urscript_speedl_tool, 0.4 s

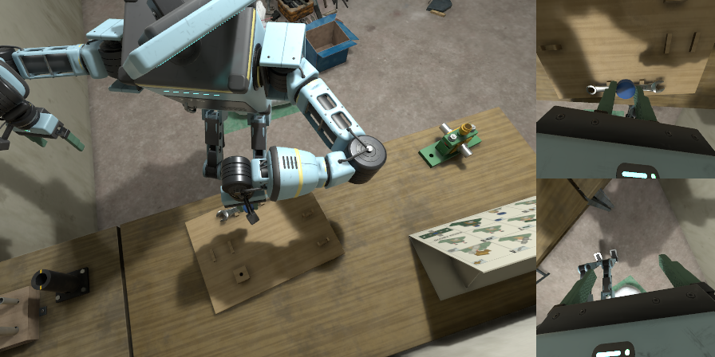R -648 725 461, 0 100 -1, -99 0 16, 110. L -124 854 305, 0 100 -1, -99 0 -14, 31. Base. Camera 973, -7 91 42, 100 8 0

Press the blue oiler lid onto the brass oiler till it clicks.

speedl(in_tool([0.000, 0.000, 0.000, 0.00, 0.00, 0.00]), a=5) # right
rq_move(0) # right
speedl(in_tool([0.024, -0.273, -0.017, 0.00, 0.00, -0.73]), a=5) # left
rq_move(207) # left
set_base([0.000, 0.000, 0.000])
